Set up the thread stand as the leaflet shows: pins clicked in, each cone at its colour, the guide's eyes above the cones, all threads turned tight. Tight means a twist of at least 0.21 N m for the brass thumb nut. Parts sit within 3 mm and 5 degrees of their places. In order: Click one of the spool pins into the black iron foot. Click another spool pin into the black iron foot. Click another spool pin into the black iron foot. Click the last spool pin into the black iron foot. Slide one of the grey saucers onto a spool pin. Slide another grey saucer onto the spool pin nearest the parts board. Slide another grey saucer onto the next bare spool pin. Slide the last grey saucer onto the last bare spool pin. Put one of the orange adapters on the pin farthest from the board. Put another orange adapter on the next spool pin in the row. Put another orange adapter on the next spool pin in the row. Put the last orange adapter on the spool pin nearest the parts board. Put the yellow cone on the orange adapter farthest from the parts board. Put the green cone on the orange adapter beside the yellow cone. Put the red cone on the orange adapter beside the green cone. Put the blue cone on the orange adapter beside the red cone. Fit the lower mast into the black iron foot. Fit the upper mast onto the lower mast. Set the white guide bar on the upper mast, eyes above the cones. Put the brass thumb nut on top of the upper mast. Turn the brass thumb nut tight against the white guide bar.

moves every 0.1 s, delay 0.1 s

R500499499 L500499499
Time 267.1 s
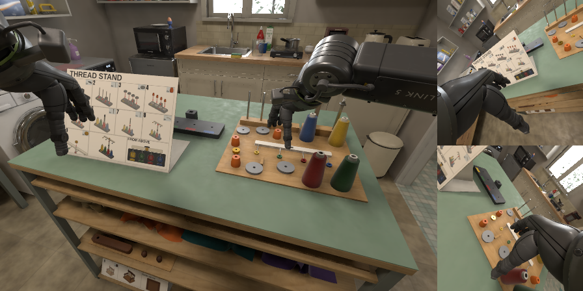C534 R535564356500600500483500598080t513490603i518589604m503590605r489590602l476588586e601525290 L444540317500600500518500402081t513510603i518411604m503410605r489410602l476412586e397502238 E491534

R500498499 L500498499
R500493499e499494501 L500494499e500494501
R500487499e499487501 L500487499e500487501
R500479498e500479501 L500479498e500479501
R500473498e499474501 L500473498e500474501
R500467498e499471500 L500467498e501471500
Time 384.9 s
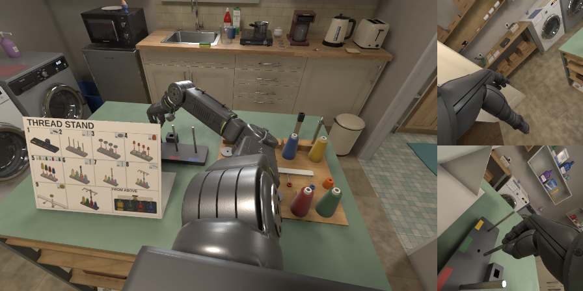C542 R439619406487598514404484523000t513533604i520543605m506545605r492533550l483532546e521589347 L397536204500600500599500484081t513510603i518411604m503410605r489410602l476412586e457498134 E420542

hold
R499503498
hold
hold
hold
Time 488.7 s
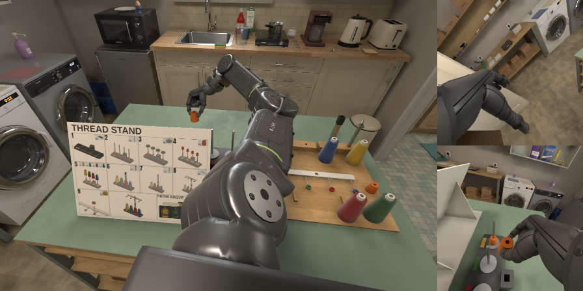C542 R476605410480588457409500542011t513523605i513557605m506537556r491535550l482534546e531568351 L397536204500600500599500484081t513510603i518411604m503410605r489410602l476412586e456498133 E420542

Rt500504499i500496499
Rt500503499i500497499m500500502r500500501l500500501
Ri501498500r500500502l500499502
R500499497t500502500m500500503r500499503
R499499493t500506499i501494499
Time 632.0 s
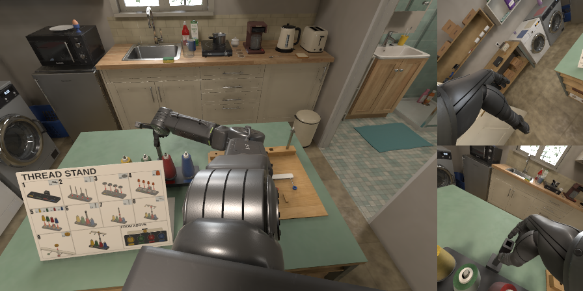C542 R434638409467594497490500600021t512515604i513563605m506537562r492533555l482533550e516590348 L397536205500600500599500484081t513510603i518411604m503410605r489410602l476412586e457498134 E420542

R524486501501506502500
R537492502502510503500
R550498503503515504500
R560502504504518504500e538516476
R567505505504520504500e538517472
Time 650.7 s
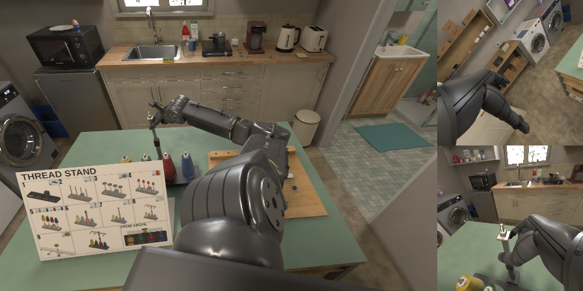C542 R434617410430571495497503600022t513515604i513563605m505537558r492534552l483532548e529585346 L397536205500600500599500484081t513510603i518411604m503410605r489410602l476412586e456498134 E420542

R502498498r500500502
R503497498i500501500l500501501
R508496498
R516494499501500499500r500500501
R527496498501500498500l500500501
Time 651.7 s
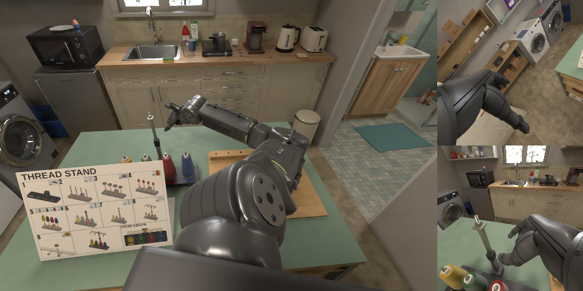C542 R451619408435576496496502600023t513514604i513564605m505537562r492534555l482532550e541586340 L397536205500600500599500484081t513510603i518411604m503410605r489410602l476412586e456498134 E420542

R557529489501498488500e523519469
R557530488501498487500e521518468
R557531488501499487500e519515469
R557531488501499487500e516516469
R557530489501499487500e515513470
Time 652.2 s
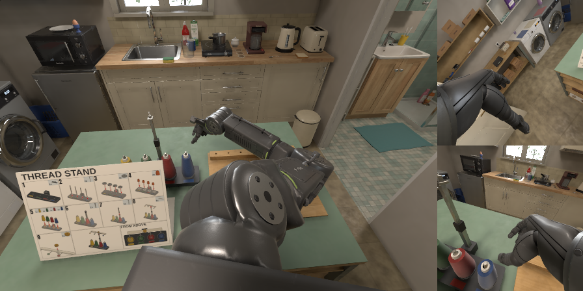C542 R476632405449586496495501600023t513514604i513564605m505537562r492534555l482532550e551593328 L397536205500600500599500484081t513510603i518411604m503410605r489410602l476412586e456498134 E420542

R557530489501499488500e512514470
R557530489501499488500e511512471
R557531489501498487500e512506474
R557531489501498487500e510506476
R557531489501498487500e508506477
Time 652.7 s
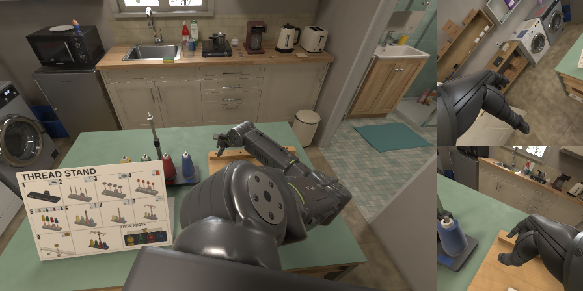C542 R500645401465594497493500600023t513514604i513564605m505537562r492534555l482532550e557598315 L397536205500600500599500484081t513510603i518411604m503410605r489410602l476412586e456498134 E420542

R557531489501499487500
R557531489501499487500
R557530489501499487500e504505481
R557531489501499487500e502506483
R554530489501499488500
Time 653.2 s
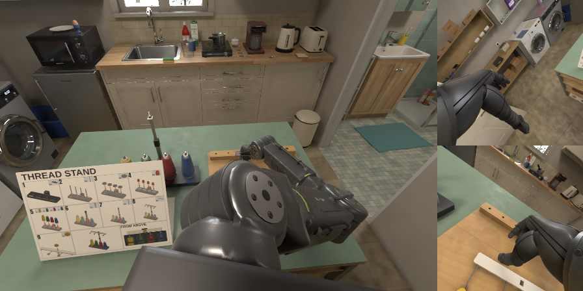C542 R525659398483599498490500600023t513514604i513564605m505537562r492534555l482532550e560600307 L397536205500600500599500484081t513510603i518411604m503410605r489410602l476412586e456498134 E420542

R549527490501499489500
R540522492501499491500
R529515494501499493500
R517509496
R508504498500500497500
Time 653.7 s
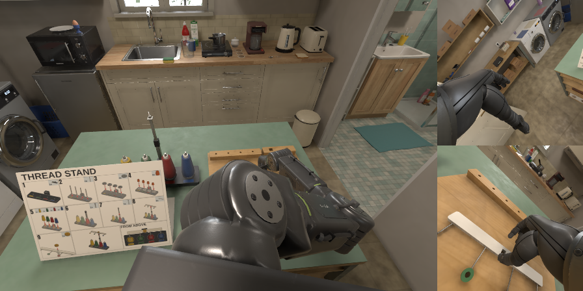C542 R544670394498600500489500599023t513514604i513564605m505537562r492534555l482532550e561600303 L397536205500600500599500484081t513510603i518411604m503410605r489410602l476412586e456498134 E420542

R503501499
hold
hold
hold
hold
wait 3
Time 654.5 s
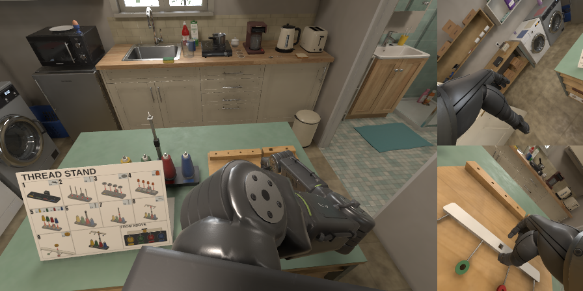C542 R547671394500600500489500599023t513514604i513564605m505537562r492534555l482532550e561600303 L397536205500600500599500484081t513510603i518411604m503410605r489410602l476412586e456498134 E420542

R499500500
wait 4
Rt500497501i500504501m500500504
Rt500490501i502512501m499504519
Rt500482500i504518500m499524537
Rt500479498i505517499m500544537
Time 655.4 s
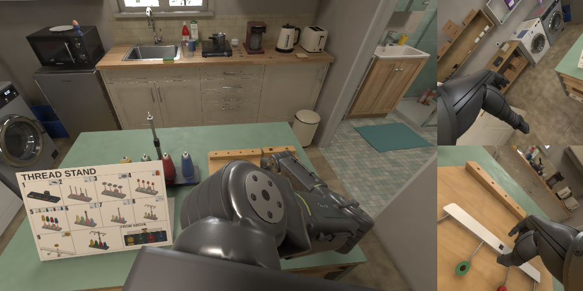C542 R546671394500600500489500599033t513508605i514572606m505537574r492534555l482532550e561600303 L397536205500600500599500484081t513510603i518411604m503410605r489410602l476412586e456498134 E420542

Rt500484498i505511499m501544523
Ri503507498m501532506
Ri502504499m501515500
hold
Rt500502501i500494501m500497500
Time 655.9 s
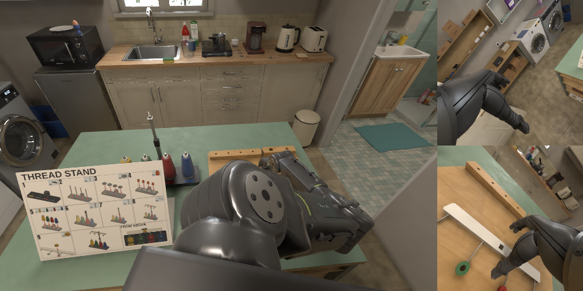C542 R546671394500600500489500599080t513490603i520589604m505588605r492534555l482532550e561600303 L397536205500600500599500484081t513510603i518411604m503410605r489410602l476412586e456498134 E420542

Rt500508501i500487501m500490500
Rt500513501i500487501m500488500
Ri500489500m500488500
Ri500489500m500488500
Rt500504499i500489500m500488500
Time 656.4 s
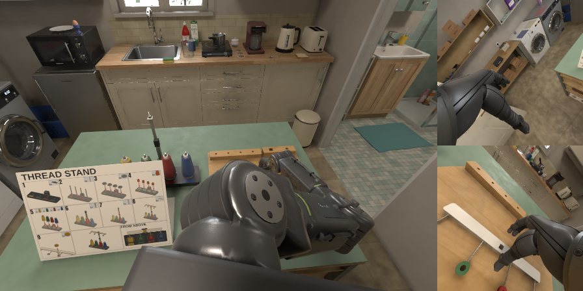C542 R546671394500600500489500599058t513502606i520573606m505575605r492534555l482532550e561600303 L397536205500600500599500484081t513510603i518411604m503410605r489410602l476412586e456498134 E420542

Rt500503499i500496500m500495500
Rt500509500i500497500m500495500
Rt500507500m500499500
Rt500502499i500496499m500497499r500500499l500500499
Ri500499500m500499500r499500500l500501500
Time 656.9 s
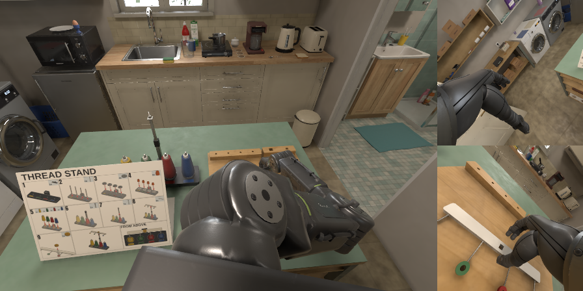C542 R546671394500600500489500599041t513511605i520565606m505565605r492534555l482532550e561600303 L397536205500600500599500484081t513510603i518411604m503410605r489410602l476412586e456498134 E420542

Rt500504500
Rt500505500i500499500m500499500
Rt500510499i500496499m500496499r500500498l501500498
Rt500501500i500500499m500499500r501500500l501500500
R500500499t500499500i500502500m500501500
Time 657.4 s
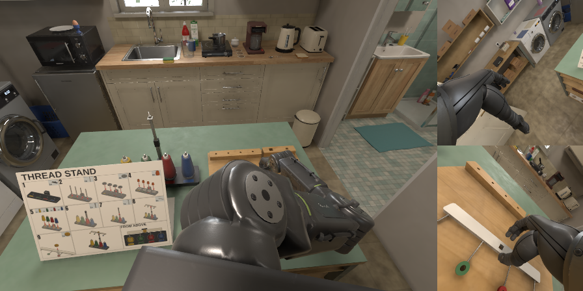C542 R546671394500600500489500599032t513517604i520561605m505562605r491534554l482533549e561600303 L397536205500600500599500484081t513510603i518411604m503410605r489410602l476412586e456498134 E420542

hold
R500501499t500499500
hold
R500501500
R499501500
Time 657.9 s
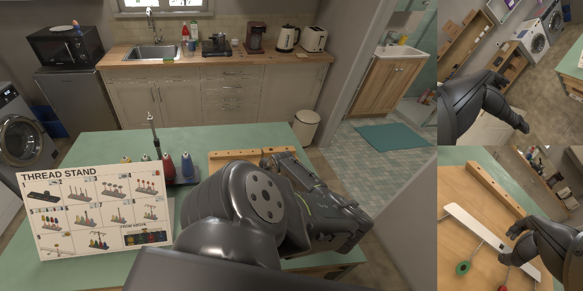C542 R546671394500600500489500599037t513514604i520564605m505564605r492534555l483533550e561600303 L397536205500600500599500484081t513510603i518411604m503410605r489410602l476412586e456498134 E420542

R499502500
hold
R500501499
R500501499
R500501499
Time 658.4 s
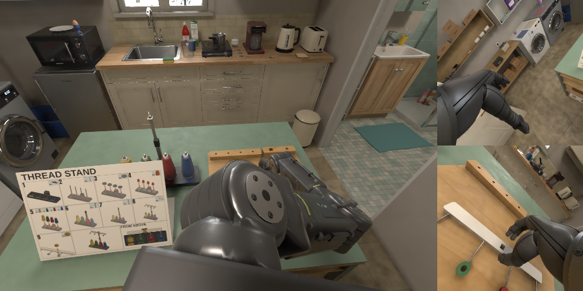C542 R546672394501600500489500599037t513514604i520564605m505564605r492534555l483533550e561601303 L397536205500600500599500484081t513510603i518411604m503410605r489410602l476412586e456498134 E420542

R500501499500501501500
R500502499
R500504499
R500508499
R500510500
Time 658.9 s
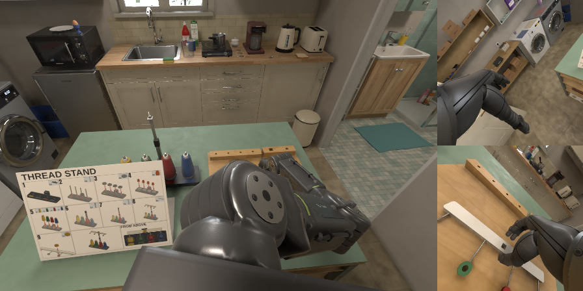C542 R546673394500600500490500599037t513514604i520564605m505564605r492534555l483533550e560601303 L397536205500600500599500484081t513510603i518411604m503410605r489410602l476412586e456498134 E420542

R500509500
R500507500
hold
R500501499
hold
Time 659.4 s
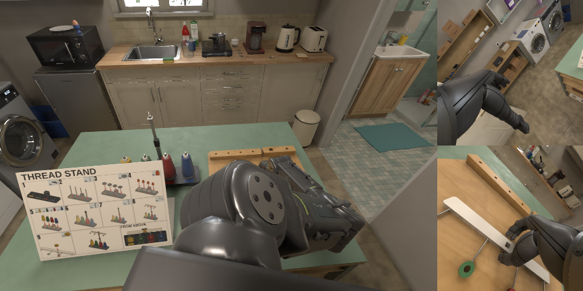C542 R546677394500600500490500599037t513514604i520564605m505564605r492534555l483533550e559603304 L397536205500600500599500484081t513510603i518411604m503410605r489410602l476412586e456498134 E420542

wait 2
Rt500503500i500498500m500498500
Rt500505500i500492500m500492500
Ri500493500m500496500
Rt500504500m500495500
Rt500504500i500496500m500496500
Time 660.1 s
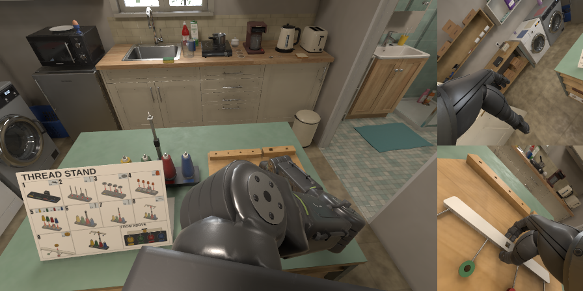C542 R546677394500600500490500599027t513519604i520558605m505559605r492534555l483533550e559603304 L397536205500600500599500484081t513510603i518411604m503410605r489410602l476412586e456498134 E420542

Ri500501500
Rt500504500i500501500
Rt500505499i500498499m500498499
Rt501514496i499492498m500493497r500500498l500500498
Rt502523491i499487496m499489495
Rt502524491m499488495r500500497l500500498
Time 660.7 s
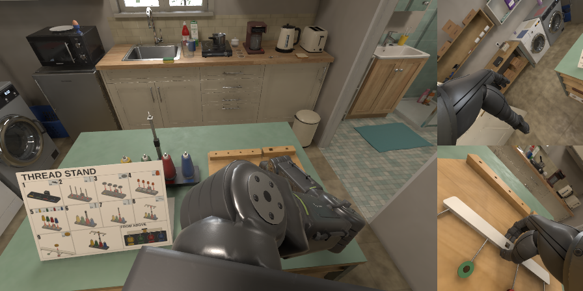C542 R546677394500600500490500599019t513523604i520555605m506555605r492534554l482533549e559603304 L397536205500600500599500484081t513510603i518411604m503410605r489410602l476412586e456498134 E420542

Rt502524491i498487496m499487495l500500498
Rr500500498
R500496499t502523491r500500498l501500498
R500492500t502521492i499489497m500489496r500500498
R497483504t502519493i499490497m500490496r500500498l500500498
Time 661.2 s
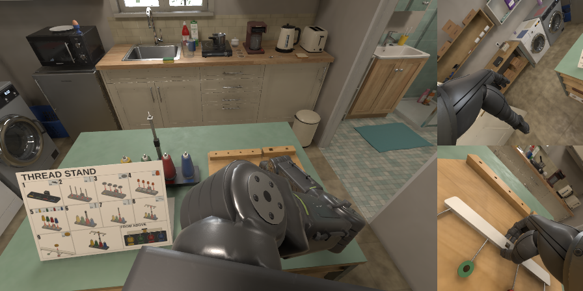C542 R546676394500600500490500599018t513524604i519555605m505555605r492534551l483533546e559603304 L397536205500600500599500484081t513510603i518411604m503410605r489410602l476412586e456498134 E420542

R494473509t502517494i499491497m500491496r500500498l500500498
R490462516t502516495i499492498m500492497r499500498
R486453522t501515496r499501498l500501499e502492513
R482447527l500501499e497494517
R481444529e492498520
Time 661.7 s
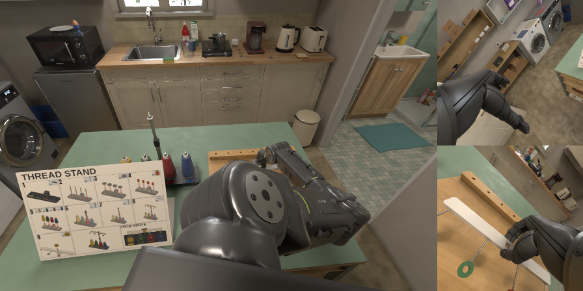C542 R542663400500600500490500599019t513523604i520555605m506555605r492534548l482534544e561599306 L396536205500600500599500484081t513510603i518411604m503410605r489410602l476412586e456498134 E420542

R481443530t501514496i499493498m499493497r500501499l500501499e490497524
R480444530i499494498
R477445528t501513497m500494498r500501499
R472447525m500494498r500501499e490487530
R464452519t501514496e487490528
